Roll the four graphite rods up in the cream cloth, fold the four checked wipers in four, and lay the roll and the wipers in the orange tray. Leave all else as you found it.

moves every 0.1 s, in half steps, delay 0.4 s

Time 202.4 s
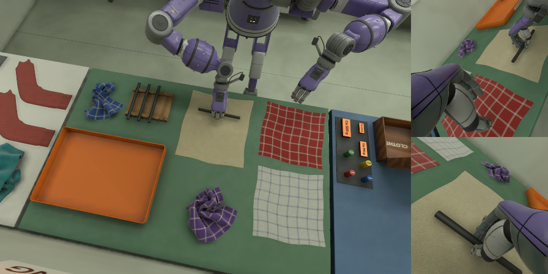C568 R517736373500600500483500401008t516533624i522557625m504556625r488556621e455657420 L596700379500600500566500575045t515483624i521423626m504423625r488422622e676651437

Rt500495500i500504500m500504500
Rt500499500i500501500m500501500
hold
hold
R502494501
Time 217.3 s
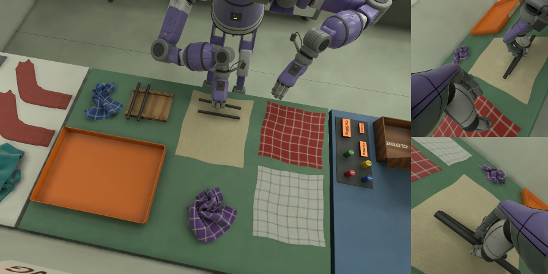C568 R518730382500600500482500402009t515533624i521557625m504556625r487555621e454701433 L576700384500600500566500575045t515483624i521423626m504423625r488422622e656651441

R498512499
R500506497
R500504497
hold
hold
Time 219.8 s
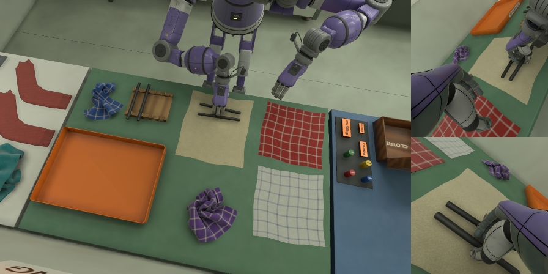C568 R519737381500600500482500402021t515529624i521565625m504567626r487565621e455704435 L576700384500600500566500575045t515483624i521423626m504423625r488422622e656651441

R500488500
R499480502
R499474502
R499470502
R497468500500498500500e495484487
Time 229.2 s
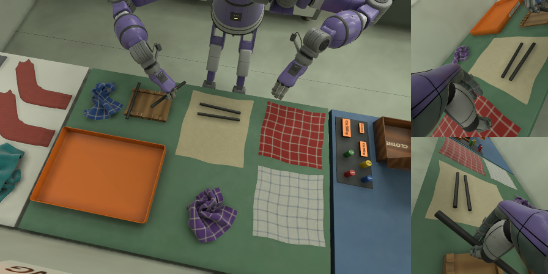C568 R464719390499600500571501430008t516531625i521555625m504554625r488552621e412670470 L576700384500600500566500575045t515483624i521423626m504423625r488422622e656651441

R573504504500538500500t498515495i500493497r500499499
R576508507500538500500
R571506503500536500500
R546504500498524499500
hold
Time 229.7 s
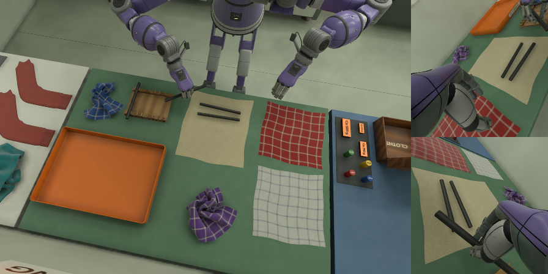C568 R483719390499600500545500411008t516531625i521555625m504554625r488552621e417678460 L576700384500600500566500575045t515483624i521423626m504423625r488422622e656651441

hold
hold
R530506502502516501500
R563510505502532501500
R577512505500536500500
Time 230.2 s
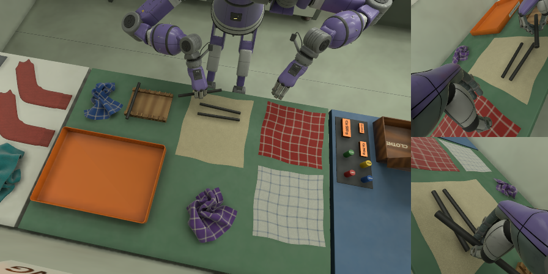C568 R495720391500600500526500403008t515531624i521555625m504554625r488553621e424686452 L576700384500600500566500575045t515483624i521423626m504423625r488422622e656651441

R571514506500536500500e584548442
R563518505500532500500e580540451
R554518503500528500500e574534464
R547518503500522500500e563528476
R539518503499518502500e553522483
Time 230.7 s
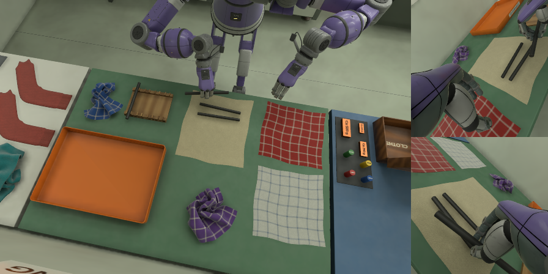C568 R507722392500600500506500400008t515531624i521555625m504554625r488553621e439696441 L576700384500600500566500575045t515483624i521423626m504423625r488422622e656651441

R524522500499512502500e533516494
R516528499500506500500e516514501
R508534499500504500500e507512507
R506536499
R502528497
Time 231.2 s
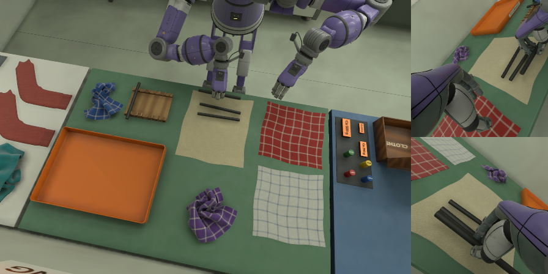C568 R519727393500600500484500401008t515531624i521555625m504554625r488553621e454703435 L576700384500600500566500575045t515483624i521423626m504423625r488422622e656651441

R501522496500502500500
R498512489
R497506483
R497502483
R497500483i500493498m500495497r500499500
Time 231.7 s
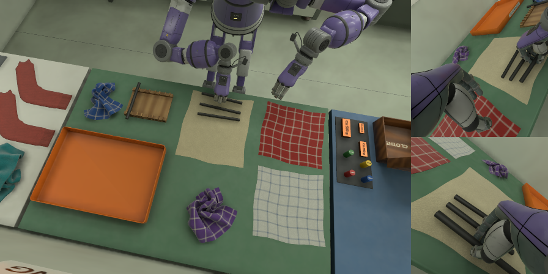C568 R521735392499600500481500402008t515531624i521555625m504554625r488553621e455705437 L576700384500600500566500575045t515483624i521423626m504423625r488422622e656651441

R496500485
R498500486
R498502486
R497502483
R498502486
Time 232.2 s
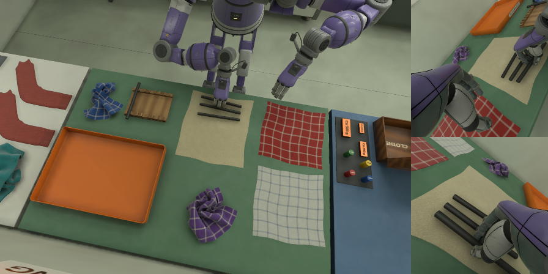C568 R520736388499600500480500402008t515531624i521555626m504554625r487553622e455705436 L576700384500600500566500575045t515483624i521423626m504423625r488422622e656651441

R498504489
R499504492501500498500
R499504494
hold
hold
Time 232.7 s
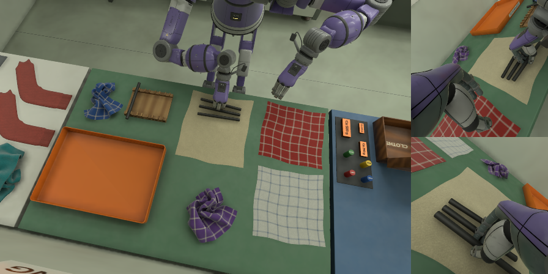C568 R519736385499600500480500402008t515531624i522555626m504554624r487553622e455704435 L576700384500600500566500575045t515483624i521423626m504423625r488422622e656651441

R498504499
hold
R500500500500500500500
hold
hold
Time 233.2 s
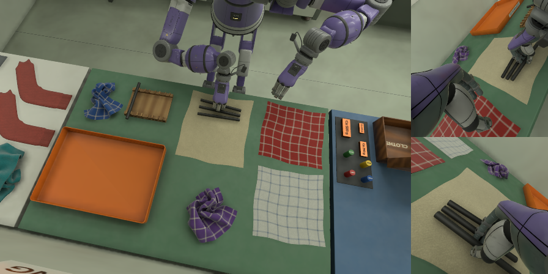C568 R519736383500600500480500402008t515531624i522555626m504554624r487553622e455704435 L576700384500600500566500575045t515483624i521423626m504423625r488422622e656651441

hold
Rt499512496i499495498m500496498r500498499
R500504500t499505499i500498499m500498499r500499500
R500506500t500499500i500501500m500501500r500501500
Rt500499500r500502500
Rt500499499i500502500m500503500r500503500
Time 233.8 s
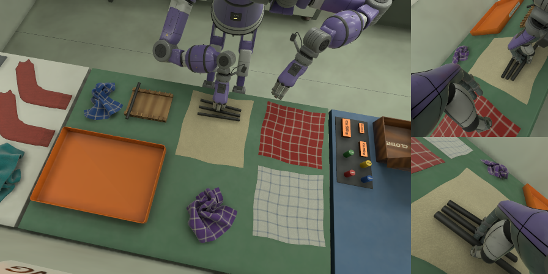C568 R519736384500600500480500402008t515531624i521555626m504554624r487553622e455704435 L576700384500600500566500575045t515483624i521423626m504423625r488422622e656651441

Rt500499500i500503500m500504501r500503500
Rt500497500i500505500m500507501r500505500
Ri500507500m500511502r500509500
Rt499500500m500513502
Rt500503500m500512503
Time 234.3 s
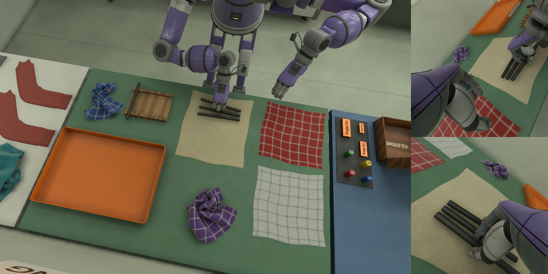C568 R519736383500600499480499402012t516528624i522557626m504554623r487555622e455704435 L576700384500600500566500575045t515483624i521423626m504423625r488422622e656651441

Rm500509502
Rm500506502
Rt500501500
Rm500502502
Rm500501501
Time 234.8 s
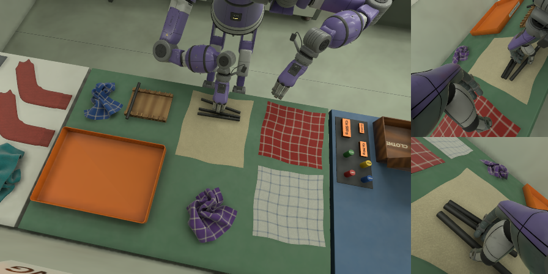C568 R519736384500600499480499402022t515528624i522564626m504566625r487564622e455704435 L576700384500600500566500575045t515483624i521423626m504423625r488422622e656651441

Rm500500501
Rm500499500
Rm500499500
R500502500m500499500
R500498500m500499500
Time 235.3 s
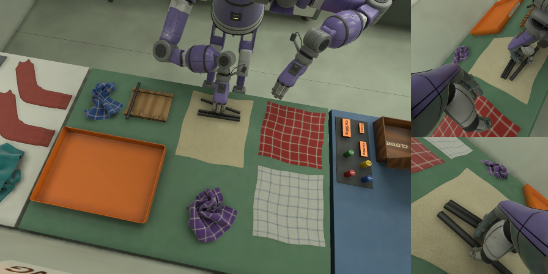C568 R519736383500600499480499402022t515529624i522564626m504568626r487565622e455704435 L576700384500600500566500575045t515483624i521423626m504423625r488422622e656651441

R500490500
R499480502i499500500m500499500
R499472502
R497468500
R494470501500498500500
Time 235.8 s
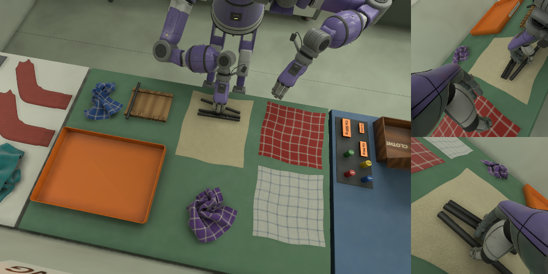C568 R519735384500600500480500402021t515529624i522564626m504566626r487565622e455704435 L576700384500600500566500575045t515483624i521423626m504423625r488422622e656651441

R489474502502494501500
R479478502502490501500
R466480503500486500500
R453480504500480500500e438474523
R441482505500476500500e423464534
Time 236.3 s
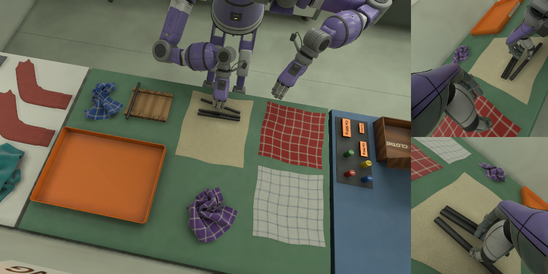C568 R518729384500600500481500402020t515529624i521564626m504565626r487565622e454702433 L576700384500600500566500575045t515483624i521423626m504423625r488422622e656651441

R429484507501472498500e414460547
R419484507501468498500
R415484506500464500500
R411484506500462500500
R411488509500462500500
